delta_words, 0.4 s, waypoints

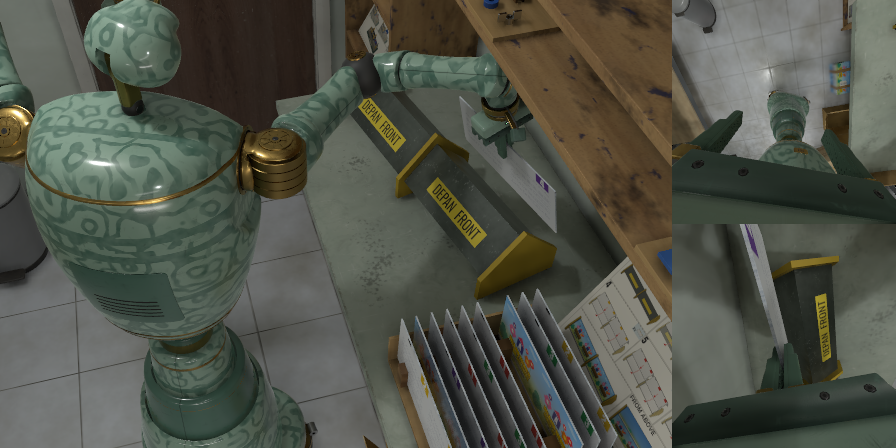R 321 1061 1145, 22 97 11, -86 24 -45, 3. L -429 962 1364, 0 100 0, 99 0 -16, 110. Base. Camera 1357, -1 74 67, 100 2 0

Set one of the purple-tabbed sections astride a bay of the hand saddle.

R left 19 down 16 away 49 tipleft 1 open 15 L right 0 B500500500
